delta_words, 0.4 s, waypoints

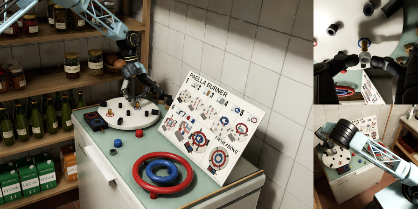R -53 678 1355, 21 95 -22, 83 -6 56, 24, tips 0 -26 158, 30 111 168, 0 21 160, -30 111 167. Base. Camera 1623, 2 46 89, 100 -5 0

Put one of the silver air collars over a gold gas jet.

R down 10 tipaway 0 close 15t500502499i500506495m500497499r500500500 B500500500
